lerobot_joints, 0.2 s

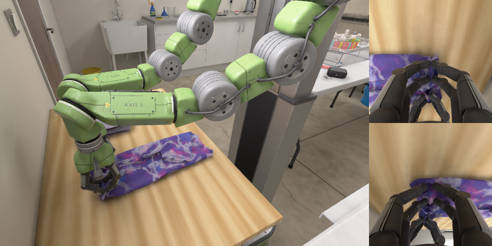R joints -8 24 13 57 163 114 -38, 564 -38 22, -6 35 -93, -98 -17 0, 8, tips 18 -13 146, 18 12 145, -18 13 146, -18 -13 146. L joints -15 15 34 46 39 -117 -125, 566 70 42, 0 0 -100, 100 2 0, 0, tips 18 8 144, 18 -7 143, -18 -7 143, -18 9 144. Torso joints 761. Base. Camera 525 508 518, -36 -74 -57, -90 43 1
{"right_j1.pos": -8.2, "right_j2.pos": 23.6, "right_j3.pos": 12.8, "right_j4.pos": 56.7, "right_j5.pos": 163.1, "right_j6.pos": 114.3, "right_j7.pos": -38.4, "right_grip.pos": 6, "right_thumb_x.pos": 18.0, "right_thumb_y.pos": -12.6, "right_thumb_z.pos": 146.1, "right_index_x.pos": 18.4, "right_index_y.pos": 11.6, "right_index_z.pos": 145.5, "right_middle_x.pos": -18.4, "right_middle_y.pos": 13.1, "right_middle_z.pos": 145.8, "right_ring_x.pos": -18.4, "right_ring_y.pos": -12.9, "right_ring_z.pos": 146.2, "left_j1.pos": -14.7, "left_j2.pos": 14.7, "left_j3.pos": 34.4, "left_j4.pos": 46.3, "left_j5.pos": 39.4, "left_j6.pos": -117.2, "left_j7.pos": -124.7, "left_grip.pos": 0, "left_thumb_x.pos": 18.5, "left_thumb_y.pos": 8.1, "left_thumb_z.pos": 144.3, "left_index_x.pos": 18.4, "left_index_y.pos": -7.1, "left_index_z.pos": 143.2, "left_middle_x.pos": -18.4, "left_middle_y.pos": -6.6, "left_middle_z.pos": 143.2, "left_ring_x.pos": -18.4, "left_ring_y.pos": 8.9, "left_ring_z.pos": 143.7, "t1.pos": 760.7, "forward.pos": 0.0, "left.pos": 0.0, "turn_left.pos": 0.0}

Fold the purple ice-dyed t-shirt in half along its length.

{"right_j1.pos": -7.9, "right_j2.pos": 22.9, "right_j3.pos": 12.8, "right_j4.pos": 57.5, "right_j5.pos": 162.8, "right_j6.pos": 113.4, "right_j7.pos": -35.9, "right_grip.pos": 8, "right_thumb_x.pos": 18.2, "right_thumb_y.pos": -13.6, "right_thumb_z.pos": 146.6, "right_index_x.pos": 18.4, "right_index_y.pos": 12.9, "right_index_z.pos": 146.1, "right_middle_x.pos": -18.4, "right_middle_y.pos": 12.8, "right_middle_z.pos": 145.4, "right_ring_x.pos": -18.4, "right_ring_y.pos": -12.9, "right_ring_z.pos": 146.3, "left_j1.pos": -14.7, "left_j2.pos": 14.8, "left_j3.pos": 34.4, "left_j4.pos": 46.2, "left_j5.pos": 39.4, "left_j6.pos": -117.2, "left_j7.pos": -124.7, "left_grip.pos": 0, "left_thumb_x.pos": 18.5, "left_thumb_y.pos": -13.8, "left_thumb_z.pos": 132.0, "left_index_x.pos": 18.4, "left_index_y.pos": 22.9, "left_index_z.pos": 124.5, "left_middle_x.pos": -18.4, "left_middle_y.pos": 23.1, "left_middle_z.pos": 124.7, "left_ring_x.pos": -18.4, "left_ring_y.pos": -22.3, "left_ring_z.pos": 124.3, "t1.pos": 760.6, "forward.pos": 0.0, "left.pos": 0.0, "turn_left.pos": 0.0}
